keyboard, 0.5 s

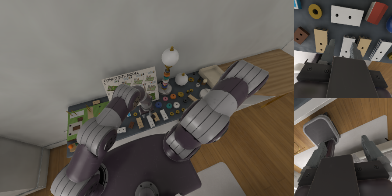R 296 731 246, 1 100 0, 100 -1 9, 94. L -4 808 381, 0 100 1, 94 -1 34, 42. Base. Camera 870, 0 83 55, 100 0 0

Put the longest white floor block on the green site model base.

L> d24 s18 q1
